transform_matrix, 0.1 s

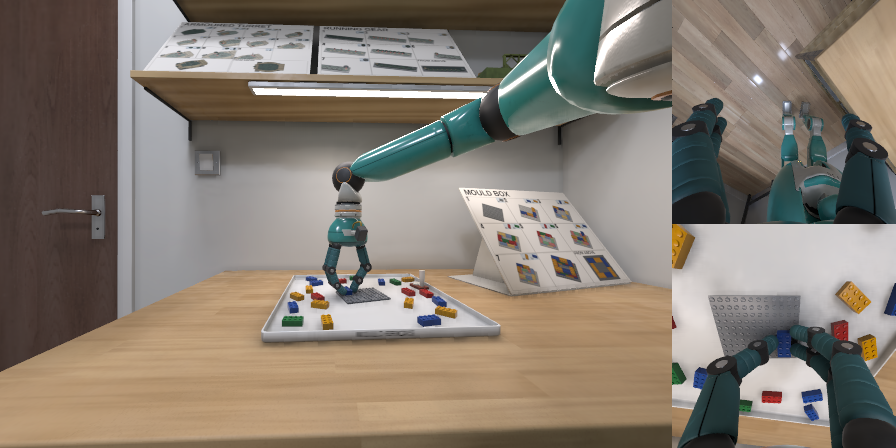R 480 -432 27, 0 2 -100, 43 90 1, 12, tips 0 -15 146, 12 15 147, -12 14 147. L 470 156 219, 0 0 -100, 0 -100 0, 126, tips 0 75 145, 12 -74 147, -12 -74 147. Base. Head -46 0. Camera 158 -65 160, 70 -72 0, -72 -70 0
right matrix: -0.903 0.430 -0.001 0.480 0.430 0.903 0.017 -0.432 0.008 0.015 -1.000 0.027; gripper: 0.012; thumb: 0.000 -0.015 0.146; index: 0.012 0.015 0.147; middle: -0.012 0.014 0.147
left matrix: 1.000 0.001 0.000 0.470 0.001 -1.000 0.000 0.156 0.000 0.000 -1.000 0.219; gripper: 0.126; thumb: 0.000 0.075 0.145; index: 0.012 -0.074 0.147; middle: -0.012 -0.074 0.147
base: 0.000 0.000 0.000
head: -0.800 -0.001

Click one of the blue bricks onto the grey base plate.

right matrix: -0.903 0.430 -0.001 0.479 0.430 0.903 0.016 -0.432 0.008 0.014 -1.000 0.029; gripper: 0.000; thumb: 0.000 -0.010 0.145; index: 0.012 0.012 0.146; middle: -0.012 0.010 0.146
left matrix: 1.000 0.001 0.000 0.470 0.001 -1.000 -0.001 0.156 0.000 0.001 -1.000 0.219
head: -0.798 -0.001
